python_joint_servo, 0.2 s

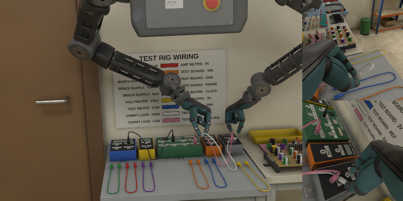R joints 28 65 -87 109 7 -20 46, 330 -227 89, 0 0 -100, 73 68 0, 10, tips 15 29 124, 15 65 125, 7 43 74, -10 40 66. L joints 54 22 -114 100 88 -30 -14, 162 -69 139, -50 0 -86, -1 100 1, 0, tips 15 -35 124, 16 -56 126, 6 -45 62, -10 -43 56. Torso joints 589. Base. Camera -1296 153 610, 97 -3 -23, -4 -100 -4
right.servo_j([0.487, 1.135, -1.514, 1.899, 0.117, -0.342, 0.811])
right.gripper.move(0.010)
right.move_thumb(0.015, 0.029, 0.124)
right.move_index(0.015, 0.065, 0.125)
right.move_middle(0.007, 0.043, 0.074)
right.move_ring(-0.010, 0.040, 0.066)
left.servo_j([0.936, 0.387, -1.985, 1.751, 1.542, -0.515, -0.252])
left.gripper.move(0.000)
left.move_thumb(0.015, -0.035, 0.124)
left.move_index(0.016, -0.056, 0.126)
left.move_middle(0.006, -0.045, 0.062)
left.move_ring(-0.010, -0.043, 0.056)
torso.move(0.589)
base.move(0.000, 0.000, 0.000)

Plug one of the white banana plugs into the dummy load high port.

right.servo_j([0.485, 1.136, -1.513, 1.900, 0.117, -0.343, 0.814])
right.move_index(0.015, 0.064, 0.125)
left.servo_j([0.936, 0.387, -1.985, 1.752, 1.541, -0.515, -0.251])
left.move_thumb(0.017, -0.046, 0.121)
left.move_index(0.018, -0.044, 0.121)
